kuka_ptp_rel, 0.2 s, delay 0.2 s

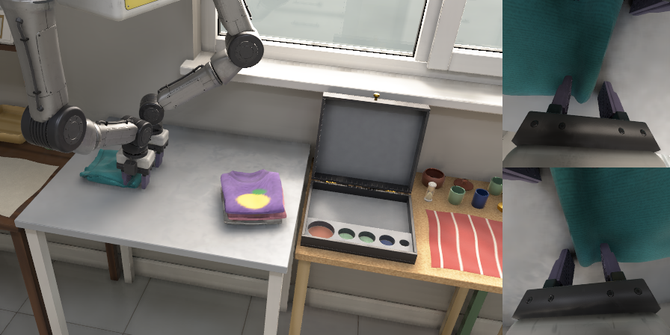R joints -21 18 -37 87 3 -54 -72, 144 -150 17, 5 8 -100, 93 36 8, 45. L joints -2 6 -79 72 -6 -64 12, 102 -43 18, 9 -2 -100, -93 -35 -8, 45. Torso joints 729. Base. Camera -790 835 895, 42 -72 -56, -85 -53 4

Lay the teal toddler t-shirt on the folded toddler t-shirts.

R: PTP_REL {A1 0.02, A2 0.03, A3 -0.01, A4 -0.02, A5 0.03, A6 0.17, A7 -0.02}
R: GRIP(34.9)
L: PTP_REL {A1 0.00, A2 0.16, A3 0.04, A4 0.14, A5 0.05, A6 0.26, A7 -0.01}
L: GRIP(34.6)
